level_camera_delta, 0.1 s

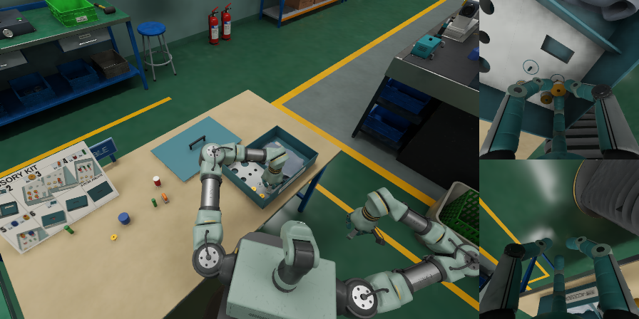R 502 913 407, 0 100 0, -97 0 24, 27, tips 0 -21 146, 19 11 147, -19 11 147. L 202 1004 664, 0 100 0, 97 0 24, 21, tips 0 18 146, 17 -10 146, -16 -9 146. Base. Camera 1062, 4 77 64, 100 -5 0

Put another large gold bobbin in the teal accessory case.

Rt500500500i500500500m500500500 L498500501500500500486t500497499i497502499m503502499 B500500500
